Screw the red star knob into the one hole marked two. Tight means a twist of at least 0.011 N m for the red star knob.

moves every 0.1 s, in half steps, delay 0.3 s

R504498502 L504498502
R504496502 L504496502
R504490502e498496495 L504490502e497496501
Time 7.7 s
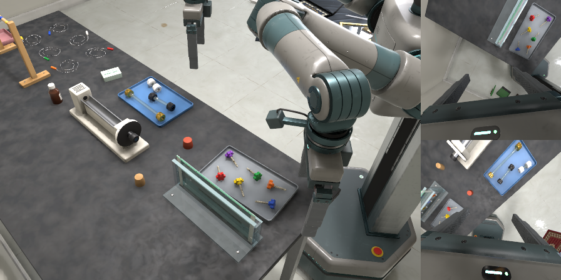C545 R489652495500600500512500599128e548598555 L547648355500600500511500599128e537591438

R504480502e498486495 L502480501e497486501
R504470502e498476495 L502468501e499474502
R504460502e498466495 L504458502e499466502
R503450504e498458495 L503448504e499458502
R501438503e499450493 L503438504e499450502
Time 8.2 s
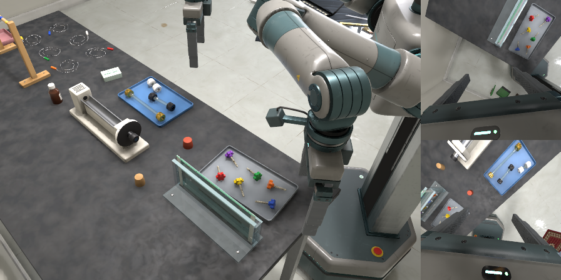C545 R489649495500600500512500599128e548596555 L547645355500600500511500599128e537589438

R502432501e500446491 L501432503e499444502
R504432502e499444493 L502432501e499444502
R504436502e499444493 L502434501e499444502
R504440502e498446495 L504438502e497446501
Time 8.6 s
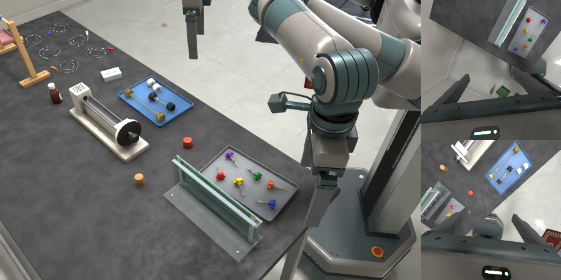C545 R489640495500600500512500599128e548588555 L547637355500600500511500599128e537581438

R503440504e498446495 L504440502e497446501
R504440502e498446495 L504440502e497448501
R504440502e498446495 L504440502e497448501
R504438502e498446495 L504438502e499446502
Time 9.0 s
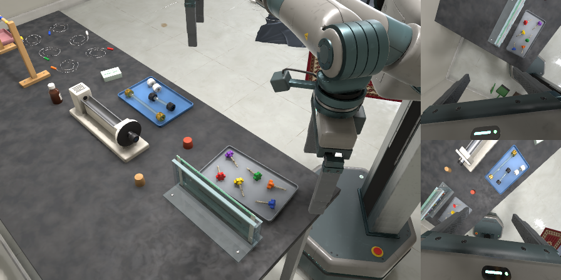C545 R489630495500600500512500599128e548578555 L547626355500600500511500599128e537571438

R504440502e498448495 L504440502e499446502
R503444504e498450495 L504442502e497448501
R503442504e498450495 L502442501e497450501
R503444504e498450495 L501442503e497450501
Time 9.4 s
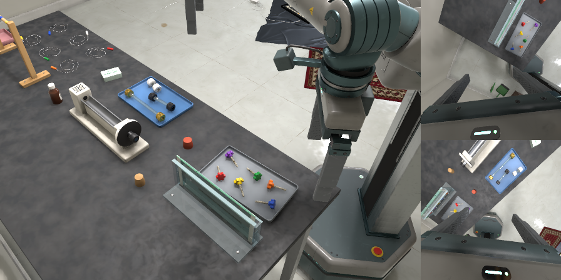C545 R489621495500600500512500599128e548569555 L547617355500600500511500599128e537562438

R504444502e498450495 L501444503e497450501
R504442502e498448495 L504442502e499448502
R504442502e498448495 L504442502e497450501
R504440502e498448495 L504440502e497448501
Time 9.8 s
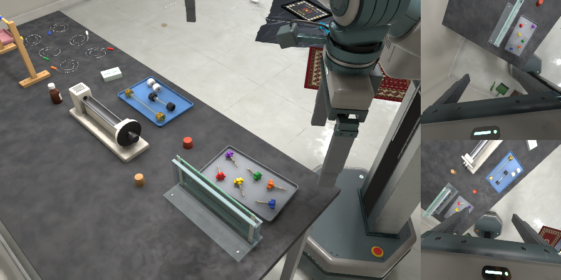C545 R489612495500600500512500599128e548560555 L547608355500600500511500599128e537553438

R504440502e498448495 L504440502e497448501
R504440502e498448495 L504440502e499446502
R504442502e498448495 L504440502e499448502
R504442502e498448495 L503442504e499448502
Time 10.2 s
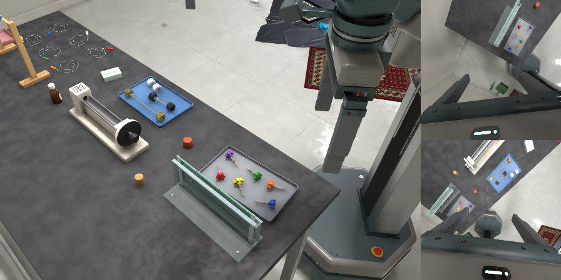C545 R489603495500600500512500599128e548551555 L547599355500600500511500599128e537544438

R504444502e498450495 L503444504e496450503
R503442504e498448495 L503440504e496448503
R503440504e498446495 L504438502e497446501
R503440504e498446495 L504438502e497446501
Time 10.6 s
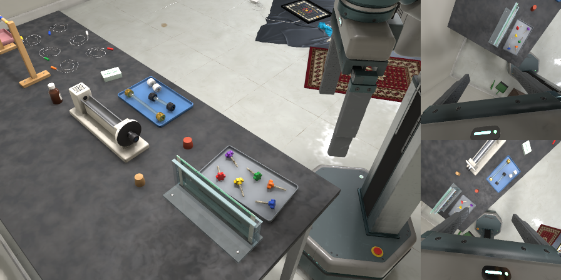C545 R489594495500600500512500599128e548541555 L547590355500600500511500599128e537535438

R504440502e498446495 L504440502e497446501
R505442503e497448496 L504442502e497448501
R504448502e497452496 L504448502e496452503
R504458502e496458498 L504458502e495460502
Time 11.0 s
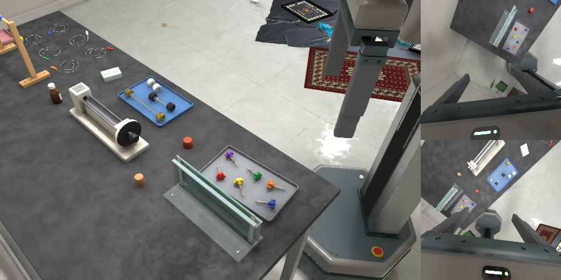C545 R489585495500600500512500599128e548532555 L547581355500600500511500599128e537525438

R504470502e496472495 L503468504e496472503
R504482502e498484495 L503480504
Re498496495
hold
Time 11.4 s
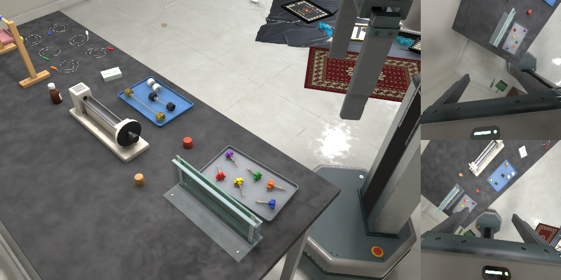C545 R489578495500600500512500599128e548524555 L547574355500600500512500599128e537517438

hold
L504496502
hold
hold
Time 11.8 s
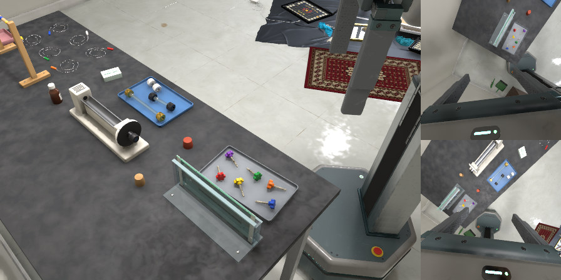C545 R489577495500600500512500599128e548523555 L547573355500600500512500599128e537516438

L485502486487508491500
L464510466472518479500
L435522442454532463500
L414528427440544451500
L402534419432552443500
R503498504 L399536417432558440500
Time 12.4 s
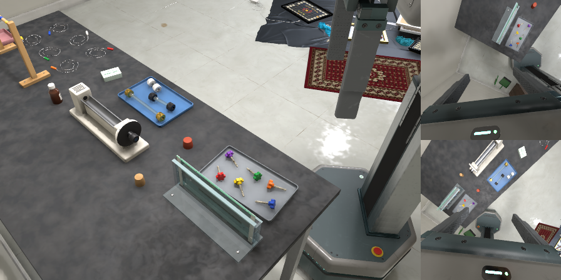C545 R489576494500600500512500599128e548523555 L542574350509599488520510598128e534524441

L401536421433558437500
L405536427435560433500
L408538433436558432500e506686532
L410542443440558429500
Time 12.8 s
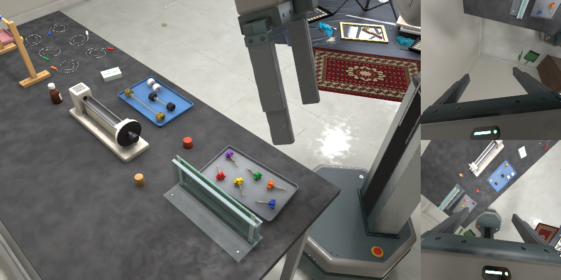C545 R488577495500600500512500599128e548523555 L526580337529581449553531579128e529550450

L415544455441556427500
L420546464442556425500
L427546476441554423500
L432548488442552421500
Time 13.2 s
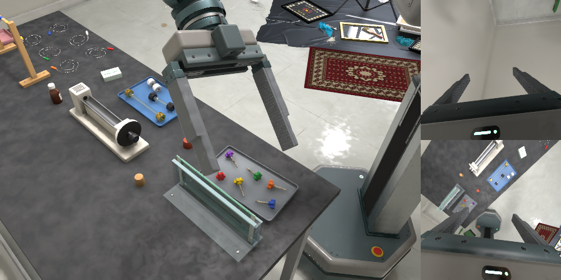C545 R489577495500600500511500599128e548523555 L512587327533545417585524547128e530579454

L439550500442550419500
L444552512443550417460
L452554525446548416460
L458558535447548415460
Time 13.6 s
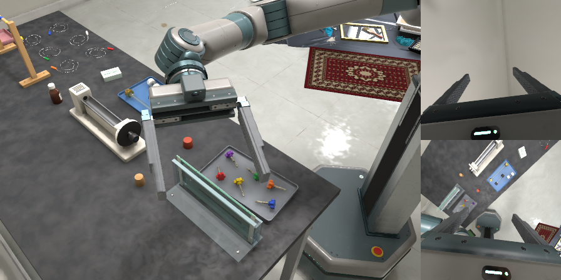C545 R489577495500600500512500599128e548523555 L500595324517505402598494517128e540610455

L463560546450546414477
L467564555452546413500
L473568567453546411500
L478570574452546413500
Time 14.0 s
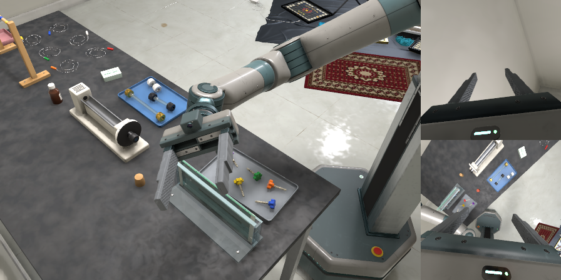C545 R489577495500600500512500599128e548523555 L492604328486475404587451500065e559636454

L484572584450546414500
L489572588446546416500
L495572594442548419500
L498572600440550424500
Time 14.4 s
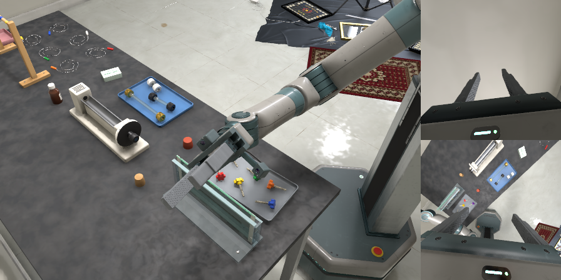C545 R489577495500600500512500599128e548523555 L488616339449468420554416499065e580653453

L505570606434554431500
L508570612431556438500
L512572618425560444500
L515574624425564448500
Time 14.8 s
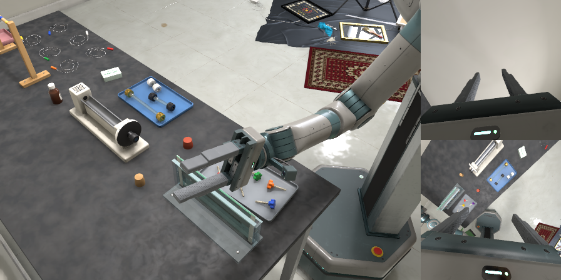C545 R489577495500600500512500599128e548523555 L487628354418476447516403520065e607666440

L520576627424566450500
L524576629426568451500
L527576628428570452500
L529576625429572450500
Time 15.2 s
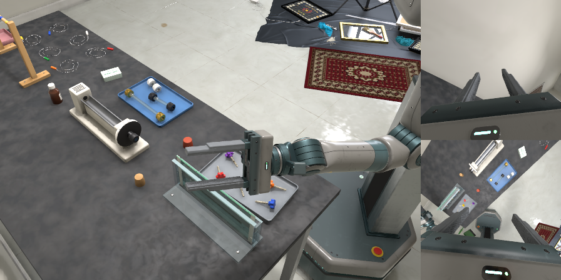C545 R489577494500600500512500599128e548523555 L489640372402490484500417556065e635667404

L532576617432572449500
L535574612433570450500
L539574609434572453500
L541578609433574455500
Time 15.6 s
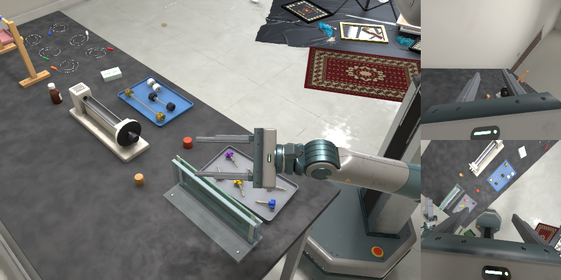C545 R489577495500600500512500599128e547523555 L493653392404518520507444583065e641649367

L543578601431574458500
L543578592431574463500e355408451
L542578584430576466500e360456496
L540580581429578468500
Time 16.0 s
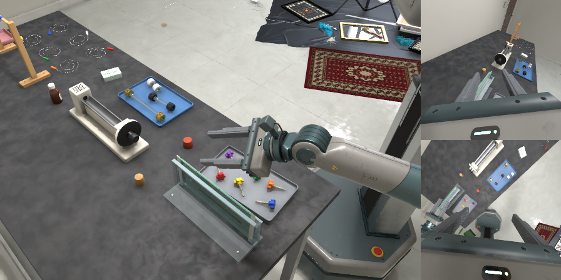C545 R489577495500600500512500599128e548523555 L498666410425551541531472591065e624625343

L534580574428578470500
L531584563428578470500
L523588548428578470500
L516590531430578469500
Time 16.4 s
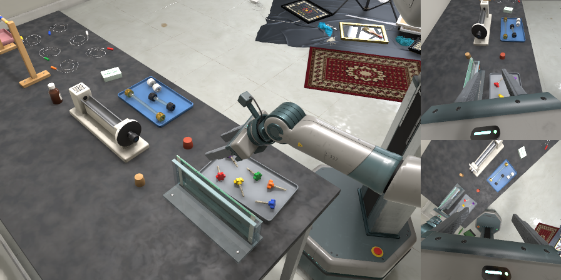C545 R489576494500600500511500599128e548523555 L504680423454579540564498577065e603621345

L508582511438572468500
L505570496450562470500
L500552487462548474500
L499540484473536477500
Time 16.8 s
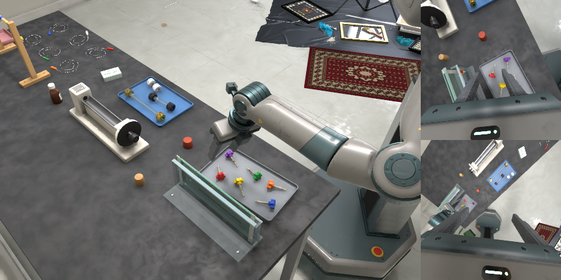C545 R489577495500600500512500599128e548523555 L507695429482596520591508541065e582625358

L500524487483522485500
hold
hold
hold
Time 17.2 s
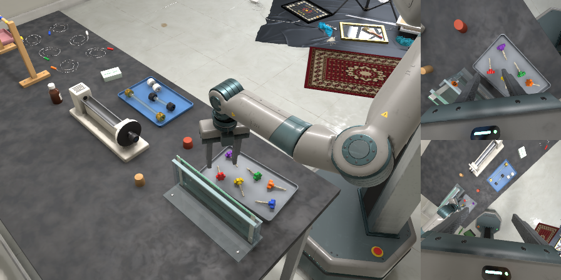C545 R489577495500600500512500599128e548523555 L507703427499600505598501518065e572625368

hold
hold
L501498503
L503496504
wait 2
L504498502
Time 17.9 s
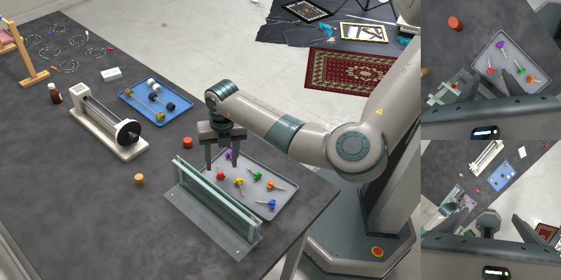C545 R489577495500600500512500599128e548523555 L507704426500600503599500516065e571625369

L504498502
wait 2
L501508503499500502475
L499518502499498502500
L499532502
L499540502
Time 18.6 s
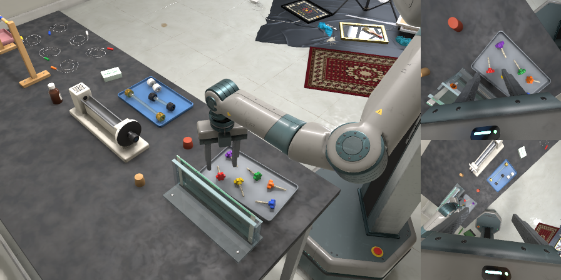C545 R489577495500600500512500599128e548523555 L507704426500600503599500516064e571625369

L502542501
L502540501
L502532501
L502528501
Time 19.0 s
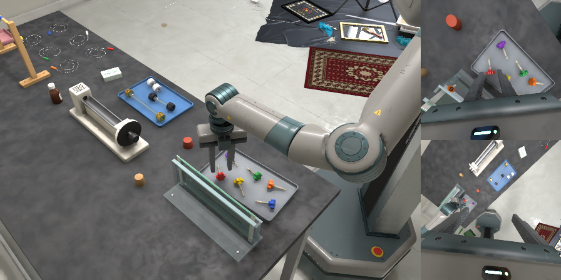C545 R489577495500600500512500599128e548523555 L506709426499600503598500517040e571628370

L502520501
L502514501
hold
L501502503
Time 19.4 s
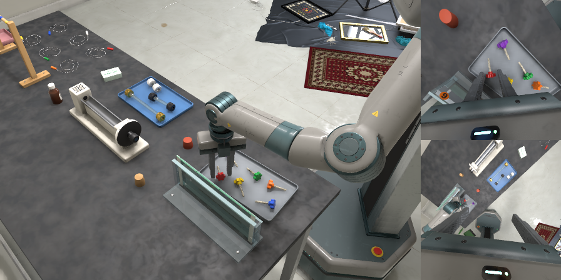C545 R489577495500600500512500599128e548523555 L506715426499600503598500517040e572629372

hold
L502498501500500500460
hold
L504498502
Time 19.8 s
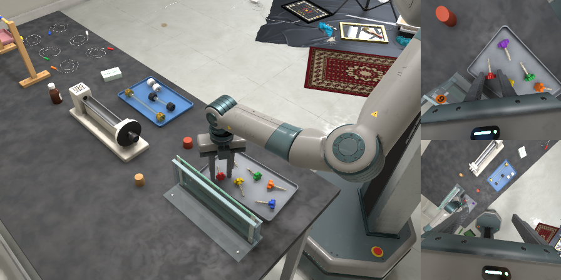C545 R489577495500600500512500599128e548523555 L506716426499600503598500517040e572630372

hold
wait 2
L504482500
L506466496500498500500
L514446489503490499500
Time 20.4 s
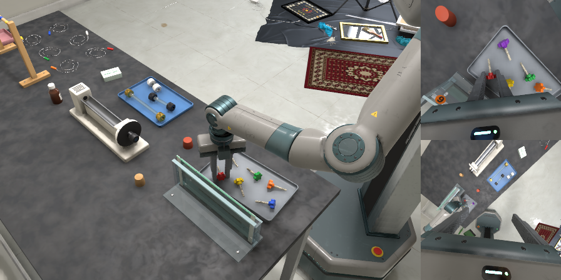C545 R489577495500600500512500599128e548523555 L506716426499600503598500517029e572630372

L527438482504478497500
L537442476508456493500
L543452473512434490500
L543462473515420488500
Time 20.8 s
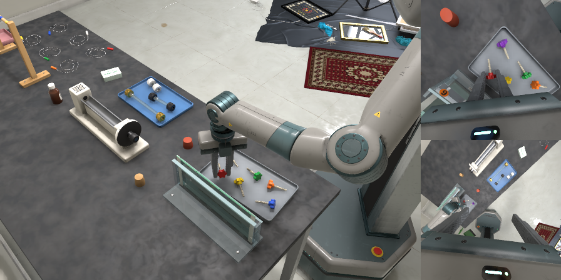C545 R489577495500600500512500599128e548523555 L508710425499600504598500522029e573628369

L543470473517414489500
L541476472519412489500
L539480473520412492500
L537484472521412495500
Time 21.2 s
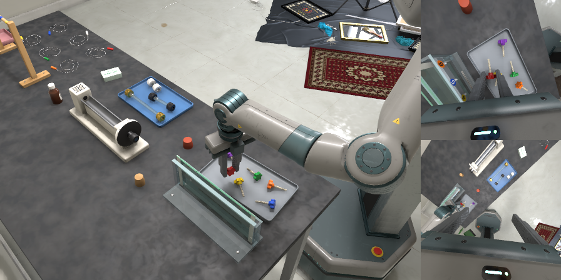C545 R489577495500600500512500599128e548523555 L514703420502599511581492558029e581626361

L532486472521412497500
L531490471520412501500
L529490470521412504500
L527492469520412506500
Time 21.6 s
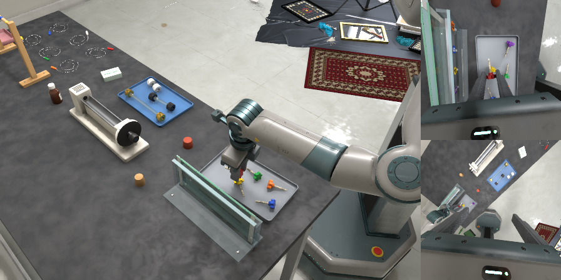C545 R489577495500600500512500599128e548523555 L520701416497597522544481588029e592626353

L526494466519412507500
L524496463518412509500
L522498462516412513500
L521498459515412514500
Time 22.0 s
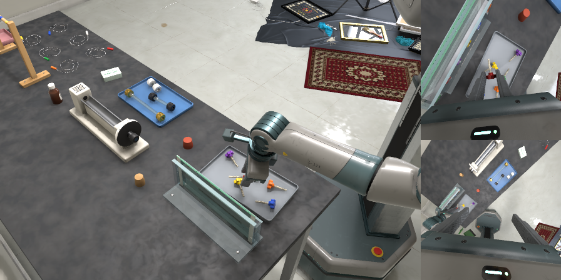C545 R489577495500600500512500599128e548523555 L524700410482594528498472596029e607624345

L517500457513412518500
L515502458510422516500
L511504461506434514500
L505504464503456511500
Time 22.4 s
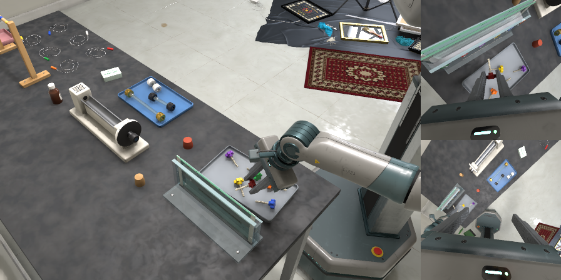C545 R489577495500600500512500599128e548523555 L527700404463590522456462582029e623626343

L500506469502474505500
L498506477
L496504487
L498502495
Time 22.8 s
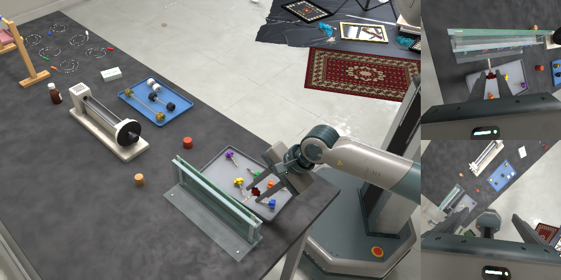C545 R489577495500600500512500599128e548523555 L528701398452587513437456564029e634631347

hold
hold
hold
L502498501
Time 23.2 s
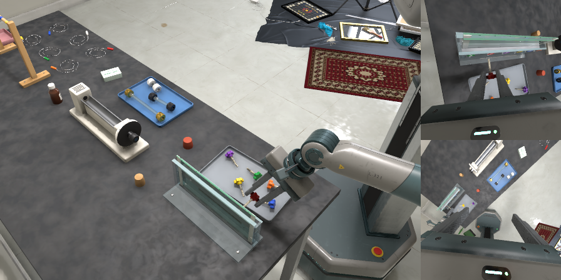C545 R489577494500600500512500599128e548523555 L527702396452587512436456563029e634631347

L497496496497498501500
L496496494
L495496493
L495498493500500500500
L496498495
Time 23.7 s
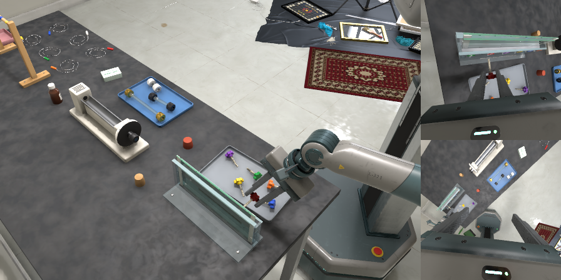C545 R489577495500600500512500599128e548523555 L527702395452587511436456563029e634632347

L497498496
L499496497
L499496497
L498496499
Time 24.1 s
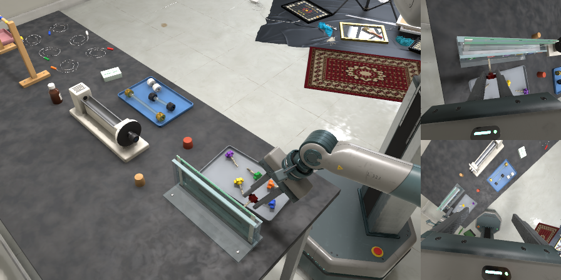C545 R489577495500600500512500599128e548523555 L526702394452587511436456563029e633631347

L498498499
L499498497
hold
hold
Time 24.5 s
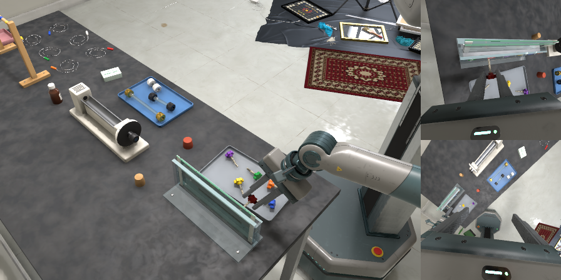C545 R489577495500600500512500599128e548523555 L526702394452587511436456563029e633631347

hold
L503496499496500498500
L501498498489500490500
L501498498479500480500
L500498496472500472500
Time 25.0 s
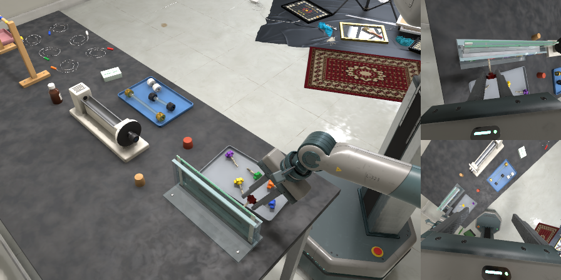C545 R489577495500600500512500599128e548523555 L525702393452587511436456563029e633631347

L500498496469500468500
L500498496467500468500
L502498496467500468500
L502496496467500468500
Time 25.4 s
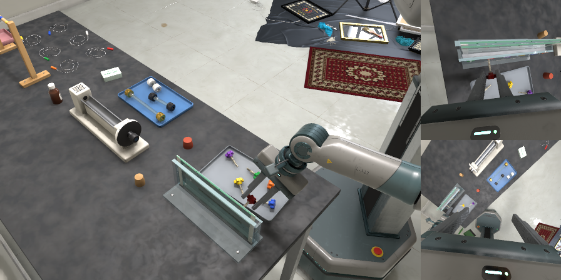C545 R489577495500600500512500599128e548523555 L525702393462592501432471567029e622633349

L500496496467502468500
L500496496467502468500
L500496496467502468500
L500496496467502468500
